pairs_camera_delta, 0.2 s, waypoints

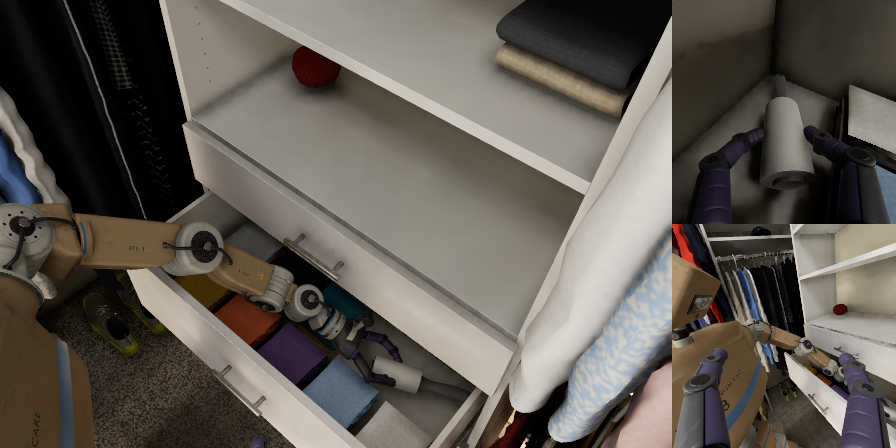R -142 235 573, -37 -67 64, 90 -10 42, 126, tips 0 -74 146, 0 74 147. L 117 301 1245, 78 60 17, -28 58 -76, 43, tips 0 30 146, 0 -30 147. Camera 1848, 1 -64 -77

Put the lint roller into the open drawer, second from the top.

R: position x=+0 y=+0 z=+0 rotation rx=+0.0 ry=+0.0 rz=+0.0 | L: position x=+0 y=+0 z=+0 grip=+6 thumb thumb_x=+0 thumb_y=+4 thumb_z=+0 index index_x=+0 index_y=-4 index_z=+0
